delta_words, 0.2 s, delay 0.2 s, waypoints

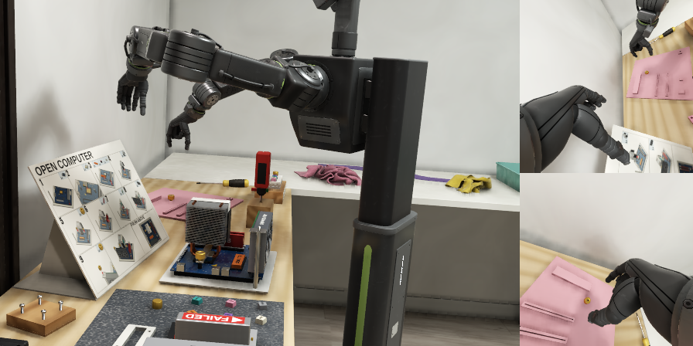R -242 302 1841, 1 100 0, -84 1 54, 38, tips 13 5 104, 13 75 106, 5 37 62, -8 33 56, -18 33 50. L -312 162 1525, 0 100 0, 47 0 -88, 81, tips 13 10 103, 18 -89 104, 3 -90 105, -11 -90 102, -24 -88 86. Base. Camera 513, 1 20 98, 100 -6 0

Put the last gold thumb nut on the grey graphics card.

R left 12 down 41 away 37 tipaway 1 ccw 1 close 12t500507500i500490500m500500500r500500501l501499501 L right 0 tipaway 0 B500500500
